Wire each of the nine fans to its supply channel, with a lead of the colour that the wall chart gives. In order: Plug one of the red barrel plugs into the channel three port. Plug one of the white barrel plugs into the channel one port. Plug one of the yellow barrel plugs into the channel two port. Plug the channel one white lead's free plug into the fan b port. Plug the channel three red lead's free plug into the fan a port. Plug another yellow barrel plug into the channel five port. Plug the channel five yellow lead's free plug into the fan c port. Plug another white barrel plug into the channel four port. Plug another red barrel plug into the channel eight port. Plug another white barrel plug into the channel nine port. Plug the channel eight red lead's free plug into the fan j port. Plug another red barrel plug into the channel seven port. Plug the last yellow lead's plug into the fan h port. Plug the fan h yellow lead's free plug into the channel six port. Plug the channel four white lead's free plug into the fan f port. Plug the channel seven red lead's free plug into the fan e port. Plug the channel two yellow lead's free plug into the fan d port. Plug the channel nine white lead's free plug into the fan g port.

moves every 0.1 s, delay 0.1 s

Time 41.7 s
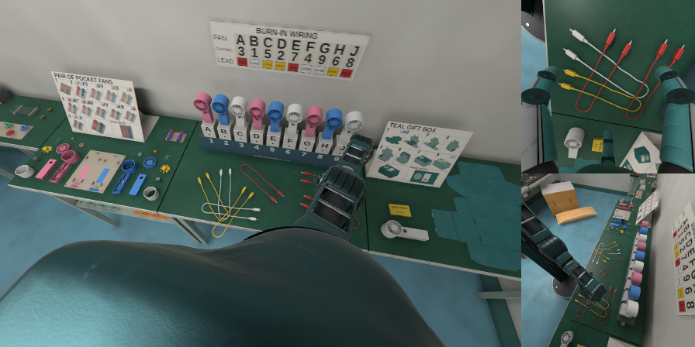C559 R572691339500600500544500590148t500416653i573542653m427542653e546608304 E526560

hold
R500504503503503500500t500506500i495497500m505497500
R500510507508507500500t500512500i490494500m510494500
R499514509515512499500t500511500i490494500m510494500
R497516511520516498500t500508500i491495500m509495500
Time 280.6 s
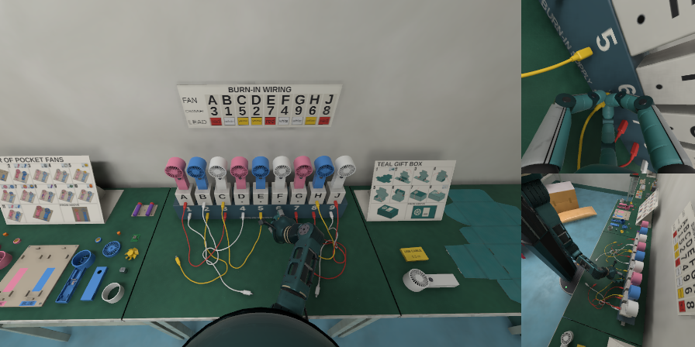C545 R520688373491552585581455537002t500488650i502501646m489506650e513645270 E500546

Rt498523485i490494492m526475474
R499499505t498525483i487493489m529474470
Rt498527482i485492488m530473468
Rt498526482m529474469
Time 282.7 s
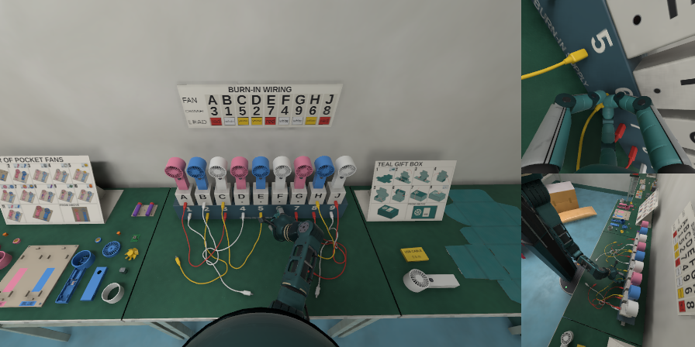C545 R520687375491552585581455536000t500488650i500500644m489507650e513644271 E500546

R500501500t500499500i501500500m499500500
Rt500499500i502501500
Rt500499500m499501500
Rt500498500i503502501m498501500
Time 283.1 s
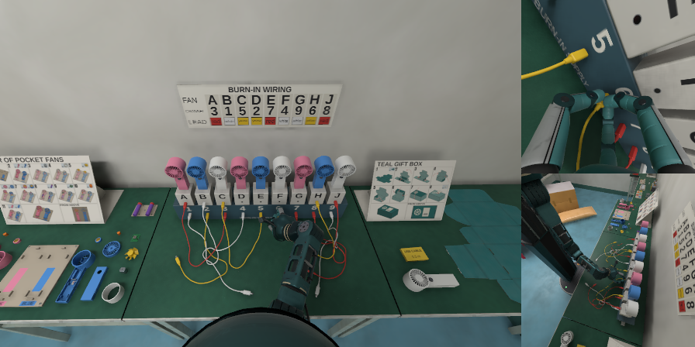C545 R520688375491552585581455537004t500485650i501500644m487508651e513644272 E500546

Rt500497500i504502501m497502500
Rt500497499
Rt500498500i506504502m498501500
R500499499t500497501i510506505m497501501
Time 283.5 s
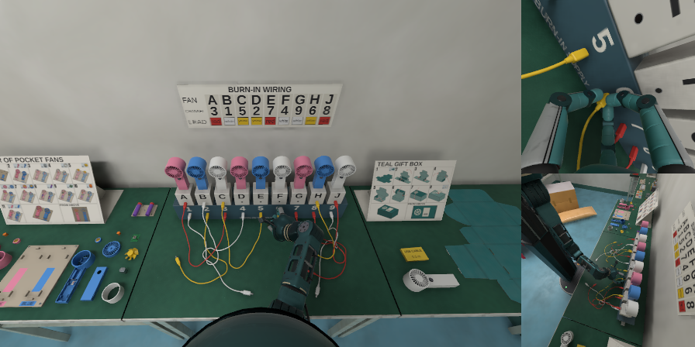C545 R520688375491552585581455537011t500482650i505503645m484509651e513644272 E500546

R500497496t500497502i511506506
R500495492t500497502i509505505m497501501
R502489487t500498501i506504503
R500485483500502500500
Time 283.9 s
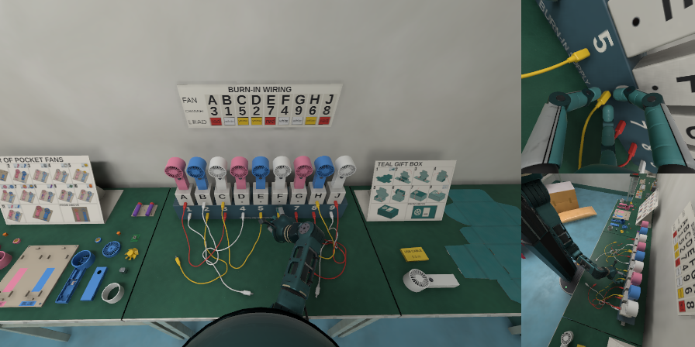C545 R520686372491552585581455537025t500478652i516509651m482511652e513645270 E500546

R491487479497509499500t500499500
R481491475494517499500
R474493472494522499500i501501500
R472493469494523499500
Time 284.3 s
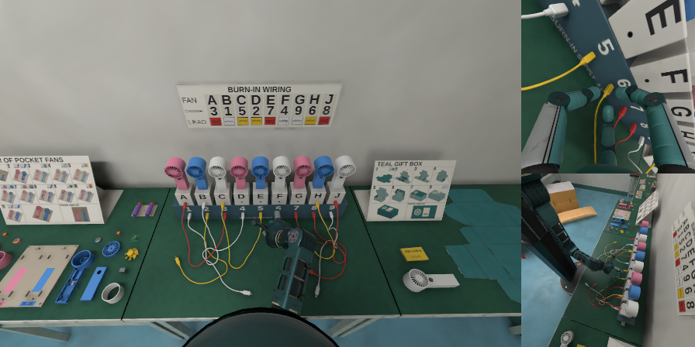C545 R515681363506557582586456525028t500477652i519511652m481511652e507648260 E500546

R473492468494523499500
R476492468495523500500
R477494468496522501500
R477495468496521501500
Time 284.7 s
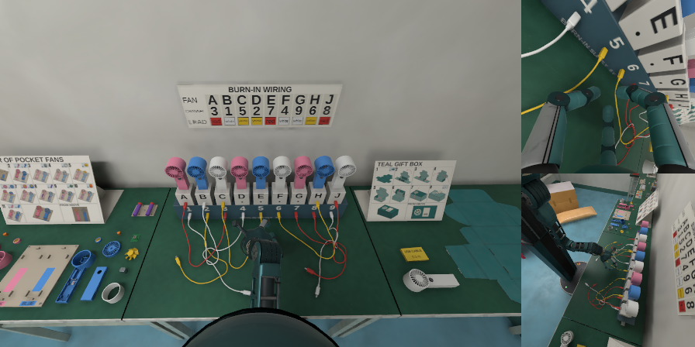C545 R505678349533563570589455498028t500477652i519511652m481511652e501650245 E500546

R477495467497521501500
R478495467498521502500
R478496466499521502500
R477497464499521502500
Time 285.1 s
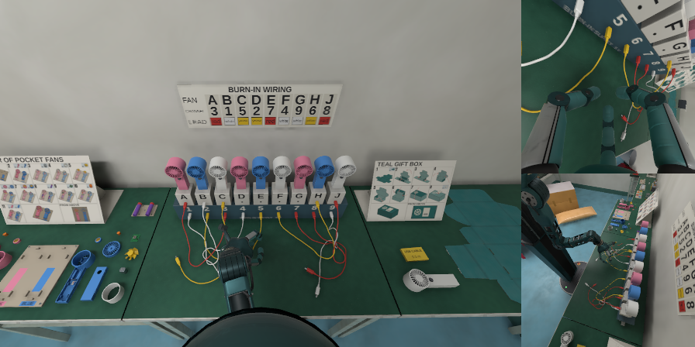C545 R496676334551566555586456473028t500477652i520511652m481511652e502650239 E500546

R477496462500522502500
R476497460501524501500
R474497458502525501500
R474498457503525502500
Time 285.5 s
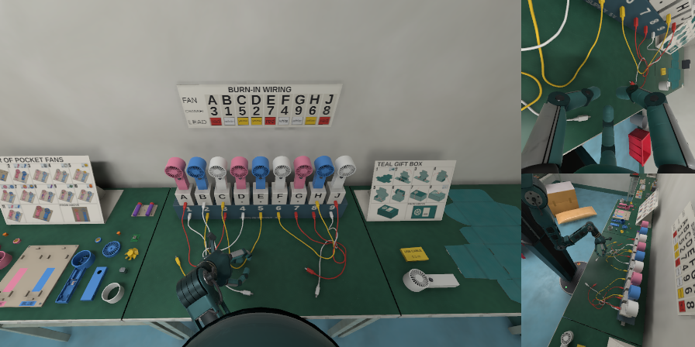C545 R486674317565567536573459446028t500477652i520511652m481511652e504650240 E500546

R478498462503522501500
R483499471502517501500
R491500485501510500500
hold
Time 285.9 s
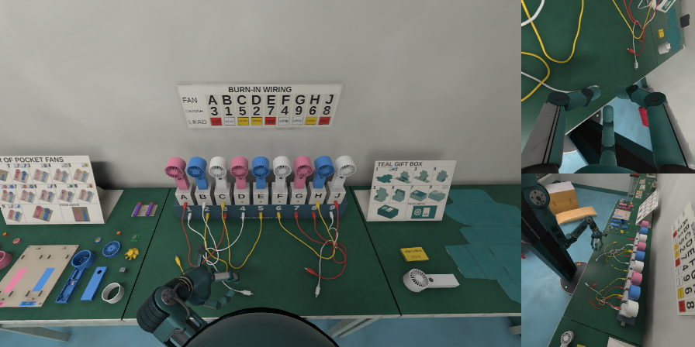C545 R478673302571567521556463426028t500477652i520511652m481511652e500650244 E500546

R500500500
R500500500
R500501500
R500506500e501506499
R500514500e501514500
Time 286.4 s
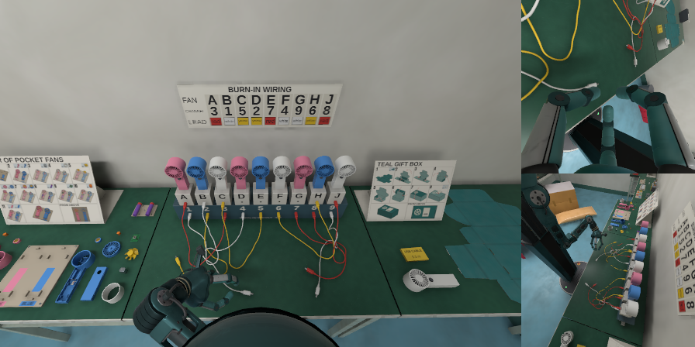C545 R478674302572566519554463425028t500477652i520511652m481511652e499650244 E500546

R500521500e501520499
R500525500e502521499
R500524500e502521499
R500521500e501521499
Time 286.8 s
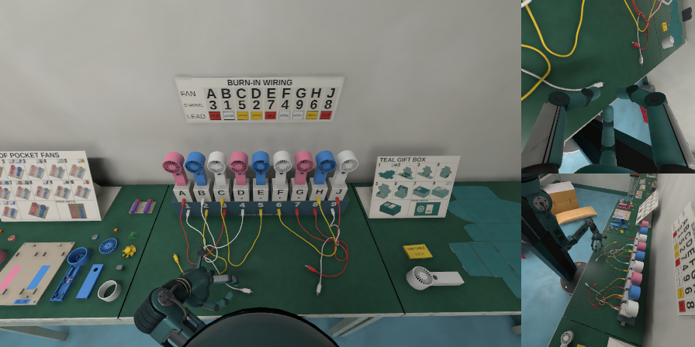C545 R478675302572566519554463425028t500477652i520511652m481511652e499650244 E500546

R500515500e499521501
R500507500e499514501
hold
hold
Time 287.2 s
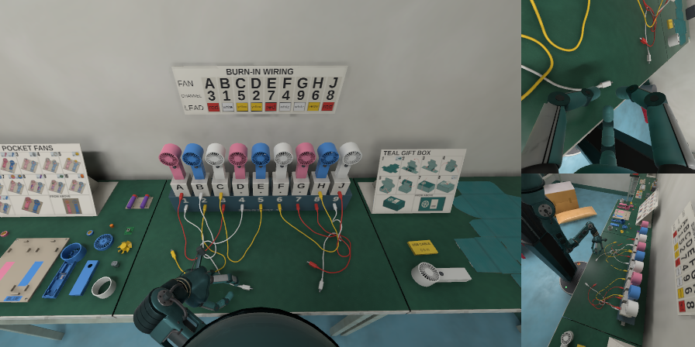C545 R478673301572566519554462425028t500477652i520511652m481511652e499650244 E500546

hold
hold
R510505503
R520509506500500501500
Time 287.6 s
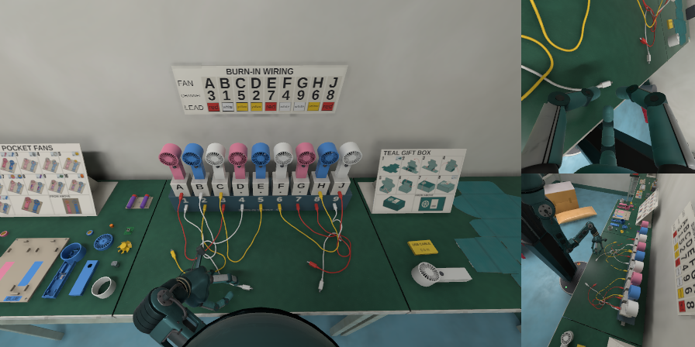C545 R478673302572567519554463425028t500477652i520511652m481511652e499650244 E500546

R525514506
R523517505
R515517503500501500500
R507515502
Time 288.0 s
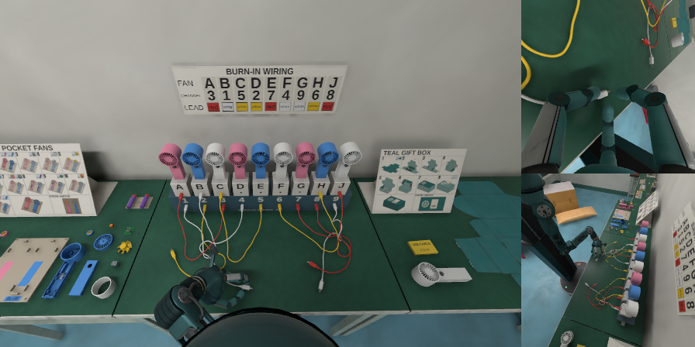C545 R487679304572567519555463425028t500477652i520511652m481511652e505650240 E500546

R502511501
R501507500
Rt500498501
Rt500502502i497498501m503498501
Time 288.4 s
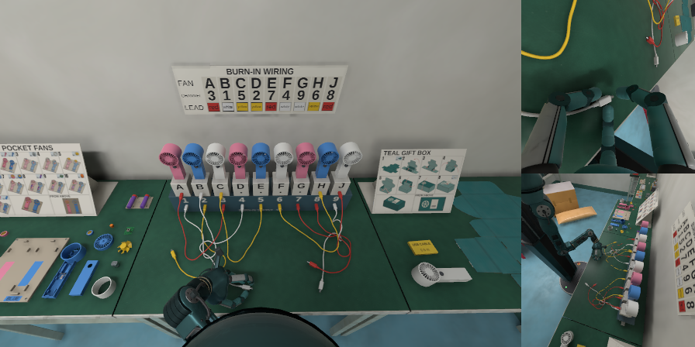C545 R489683305572567519554463424027t500479651i520511652m481511652e506650239 E500546

hold
R501504499t500503501i496498500m503498501
Rt500499500m501500500
Rt500511495i484491491m515492492
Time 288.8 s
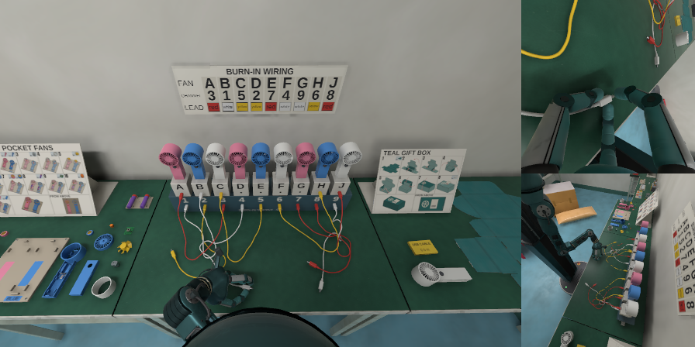C545 R489683305572567519554464424019t500483652i517510653m485509652e506650239 E500546

Rt500521488i472484480m527485481
Rt500526484i470482475m531482474
Rt500521487i485491488m527484479
R500498500t500523485i484491488m529483476
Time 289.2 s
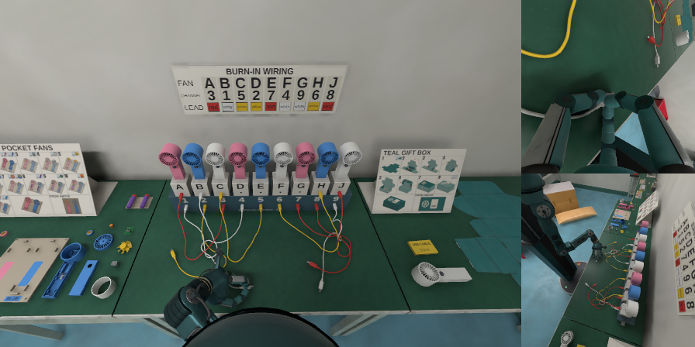C545 R489684305572567519554463424002t500487650i501501644m488507650e506650238 E500546

R500493500t500525483i483490486m531482473
R500485500t500523485i486492489m529483476
R500478500t500518490i492495495m523486483
R500481500t500517490i493496495m522486483
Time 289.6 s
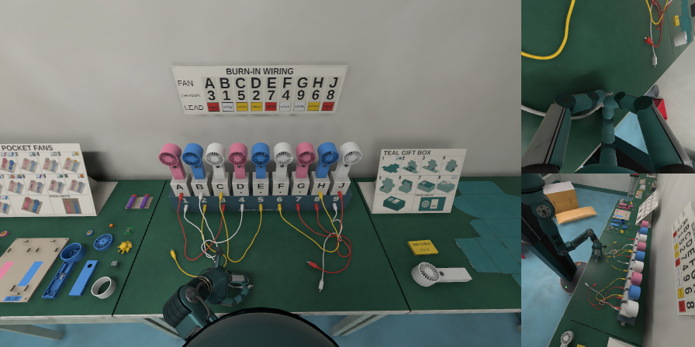C545 R489680304572567518554463425001t500487650i501500643m489507650e506650239 E500546

R500490500m522486483
Rm522486483
Rm522485483
Rm522485483
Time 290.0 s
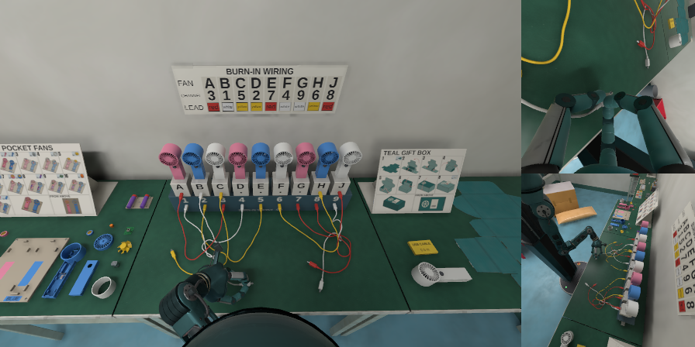C545 R489675304572567518554463424002t500487650i501500644m488507651e505650240 E500546

Rm522485483
Rm522485483
Rm522485484
R501498503500497500500m521485484
R505493511500493501500i493495496m521484484
R510488520499488502500m521484483
R513485529498483503500m521484483
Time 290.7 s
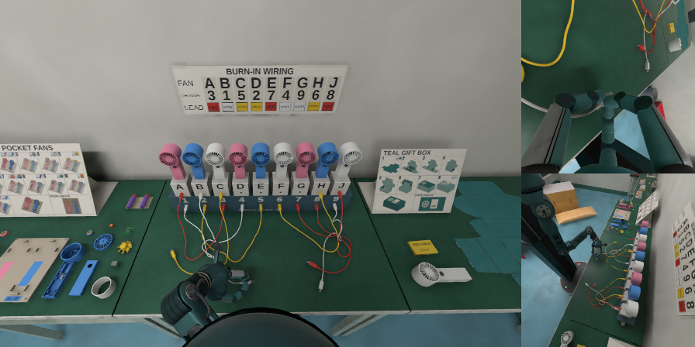C545 R490674307571568522558463427002t500487650i501500644m488507651e505650239 E500546

R515484534499480504500i493495495m521484483
R517484536500478504500t499518490i493495495m521484483
R517485536501478503500t499519489i492494494m523482482
R517486535503478503500t499518490i493495495m521483483
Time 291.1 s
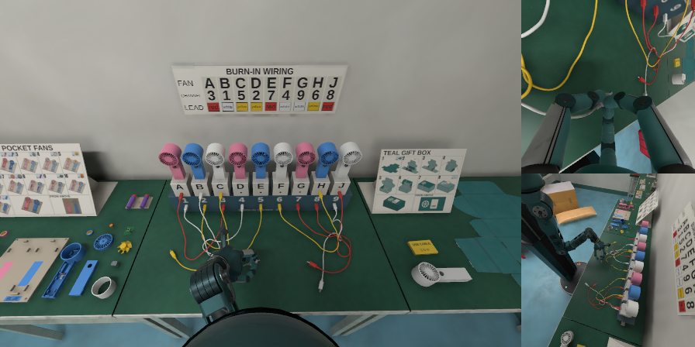C545 R496668321558572538577465447001t500487650i500500644m488507651e504650237 E500546

R518487535504477503500t499518490i493495495m521483483
R519488535505476503500t499518490i493495495m521483483
R520489536506475504500t499518489i493495495m521483483
R522489537506475504500t499518489i494495495m521482483
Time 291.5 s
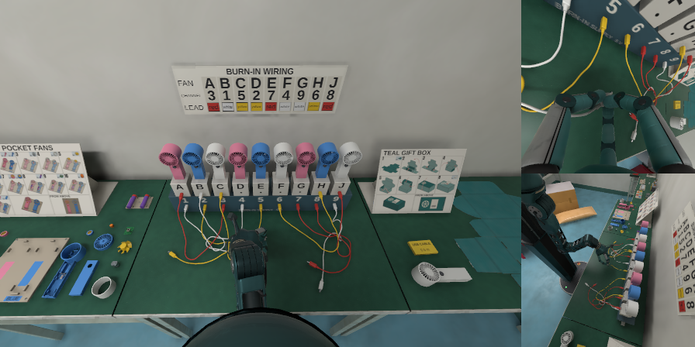C545 R503662336539572558592471474001t500487650i500500644m488507651e501650242 E500546

R524489536507474504500i494495496m521482483
R524489535509473505500i494495496m521482483
R524490532509474505500t499520488i492494494m522481481
R524490529509475505500t499518489i494495496m521482483
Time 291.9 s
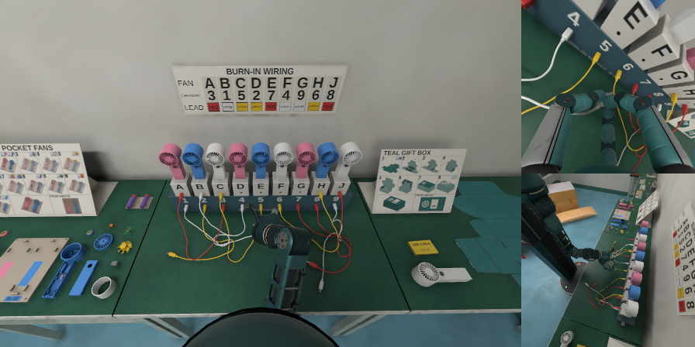C545 R512658352508566575597479508001t500487650i501500644m488507651e506649256 E500546

R521490525508477505500t499518489i494495496m521482483
R517491519507482504500t499518489i494496496m521482482
R511494512505489503500t499519489i495496496m521482482
R505497505502495501500t499519489i495496496m521481482
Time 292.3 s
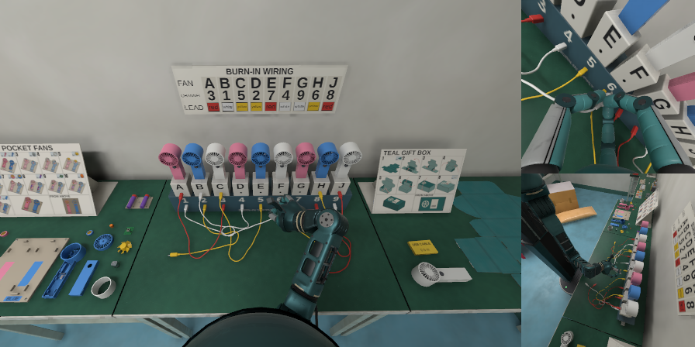C545 R519653363478556580591483537001t500487650i501500644m488507651e517644271 E500546

Rt499519488i495496496m520481482
Rt499519488i495496496m520481482
Rt499519489i495496497m520481482
Rt499519489i495496497m520481482
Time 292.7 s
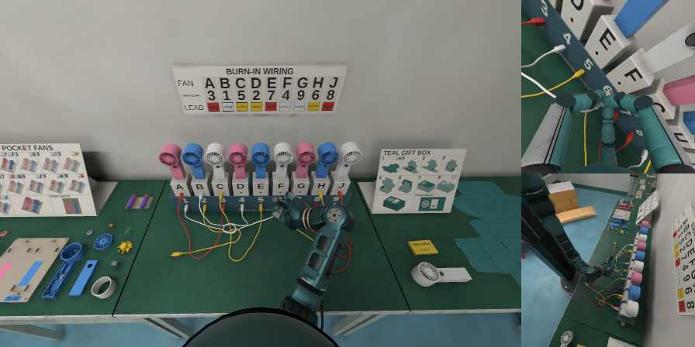C545 R521653364474554580590483541001t500487650i501500644m488507651e520642273 E500546

Rt499519489i495496497m520481482
Rt499519488i495496497m520481482
R500500500t499519488i496496497m520481482
Rt499519488i496496497m520481482
Rt499519488i496496497m520480482
Rt499519489i496496498m520480482
Rt499519489i496496498m520480482
Rt499519488i496496498m520480482
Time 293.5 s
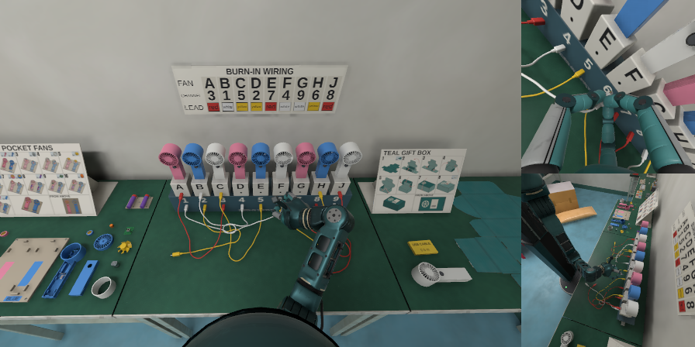C545 R521653364474554580590483541001t500487650i501500644m488507651e519643273 E500546

Rt499519488i496496498m520480482
Rt499520488i497496498m520480482
Rt499520488i497496498m520480482
Rt499520488i497496498m520480482
Rt499520488i497497498m520480481
Rt499520488i497497498m520479481
Rt499520487i497497498m520479481
Rt499520487i497497498m520479481
Rt499520487i498497498m520479481
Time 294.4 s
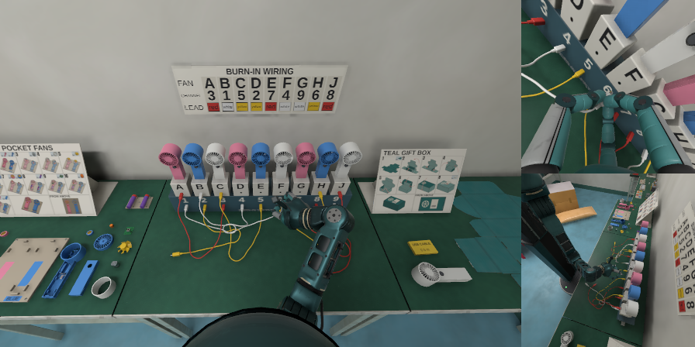C545 R521653364474554580590483541001t500487650i501500644m488507651e519643273 E500546

Rt499520488i498497499m520479481
Rt499520488i498497499m520479481
Rt499520488i498497499m520479481
Rt499520487i498497499m520479481
Rt499520487i498497499m520479481
Rt498520487i498497499m520479481
R500500504t498520488i498497500m520479481
R499501512t498520488i498497500m520478481
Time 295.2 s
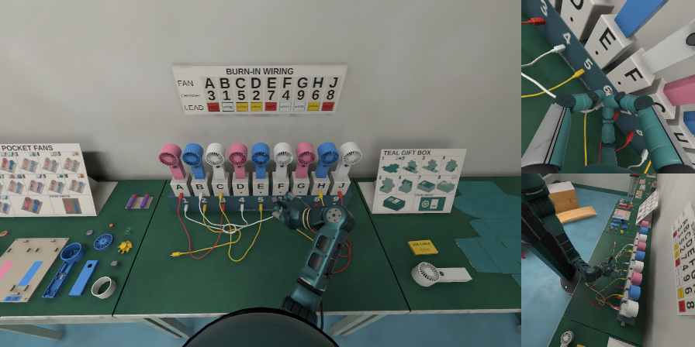C545 R521653364474554580590483541001t500487650i501501644m488507651e519643273 E500546

R499501517500499500500t498520487i498497499m520478480
R500501516t498520488i498497499m520478481
R500500512t498520487i498497498m520478480
R500500508t498520487i498497498m520478480
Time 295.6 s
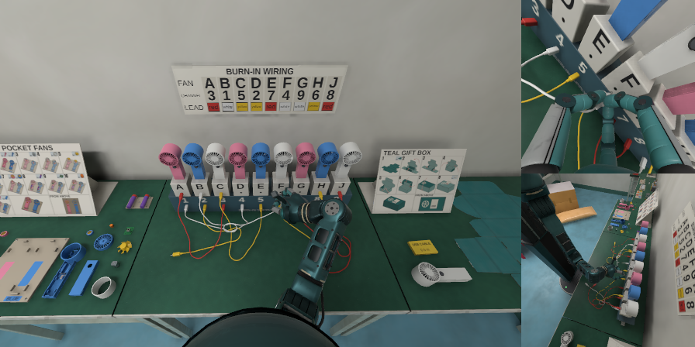C545 R520653370473554579589483542002t500487650i501501645m488507651e521640277 E500546

R500500506t498520487i498497499m520478481
R500501504t498521487i498497499m520478481
R500502504t498520487i498497499m520478481
R500501506t498523485i495495496m523476477
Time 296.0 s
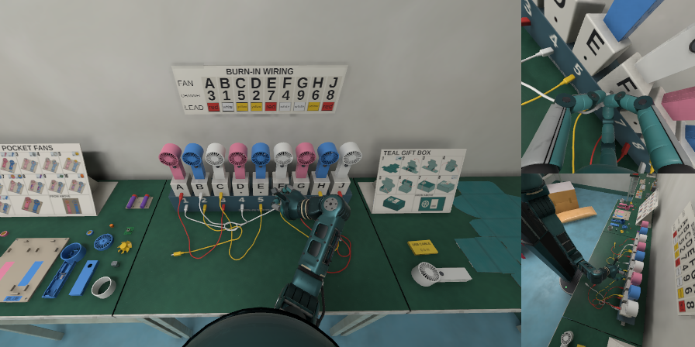C545 R520653373473554579589483542002t500487650i501501644m488507650e521639279 E500546

R500500507t498526482i492493493m526475473
Rt498528480i489491491m529474470
Rt498528480i489492491m529474469
Rt498527481i489492491m529474469
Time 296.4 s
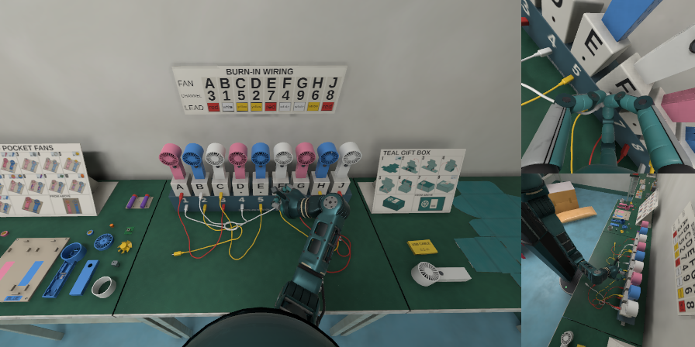C545 R520653374473555579589483542001t500488650i501501644m489507650e521639281 E500546

Rt498526482i489492491m529474469
R499501506t498526482i489492491m529474469
R499501509t498526482i489492492m529474470
R499501511t498527481i489492492m529474469
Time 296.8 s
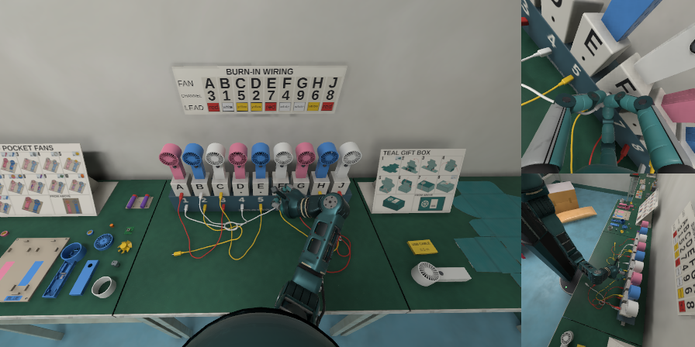C545 R520654374473555579589483542001t500488650i501501644m489507650e521639281 E500546

R499501513t498527481i490492492m529474469
R499501513t498526482i490492492m529473469
Rt500524484i482490484m532482473
R499501507
R499501503
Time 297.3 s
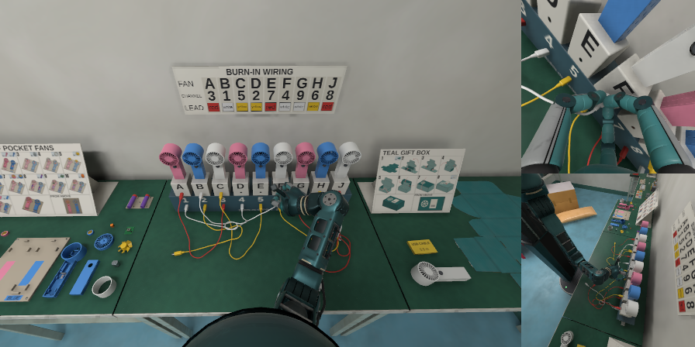C545 R520653376473555579589484542001t500488650i500500643m488507650e522638283 E500546

R500501500
R500501497
R499501497500500500500
R499501497
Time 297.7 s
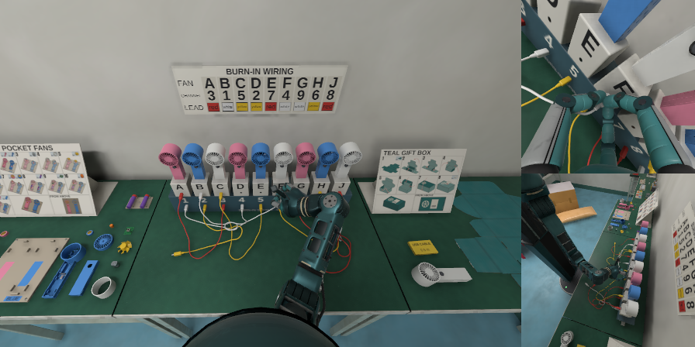C545 R521653375473554580589483541001t500488650i500500643m489507650e521639281 E500546

hold
hold
R499500499t500519489i487492489m525485481
R499500500t500507497i495497497m509495495
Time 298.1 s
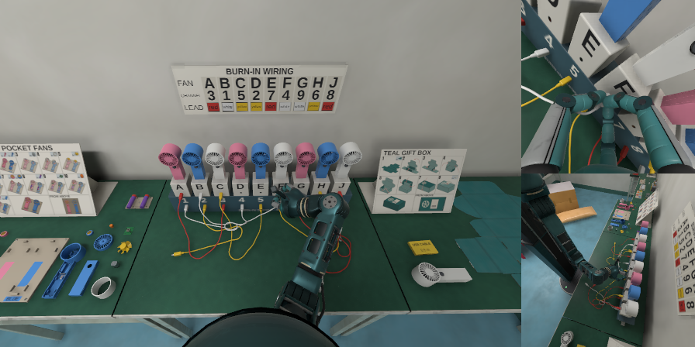C545 R520653374474554580590483541001t500488650i500500643m488507650e521639280 E500546

Rt500499500i501500500m499500500
R500500499i501501500
R501499497t500499499i502501500m499501499
R502496493t500498499i503502500m499501499
